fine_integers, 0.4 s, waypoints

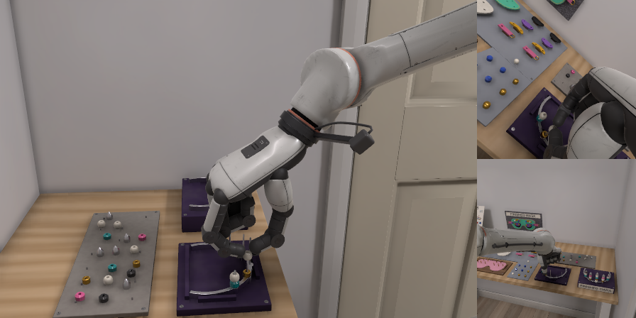R 496 -212 51, 1 -1 -100, 99 -12 1, 0, tips 24 52 155, 26 79 157, 9 63 89, -15 60 80, -31 60 72. Base. Camera 737 351 440, -35 -87 -36, -93 37 1
49569,-21244,5139,23469,20708,-47,0,2426,5232,15491,2602,7938,15715,879,6316,8894,-1451,6009,7966,-3132,5990,7221,0,0,0

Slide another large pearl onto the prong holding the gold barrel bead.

49621,-21159,4762,23468,20718,-68,0,2544,5883,15198,2704,7421,15443,877,6269,8959,-1485,6052,7959,-3056,5948,7246,17,2,0
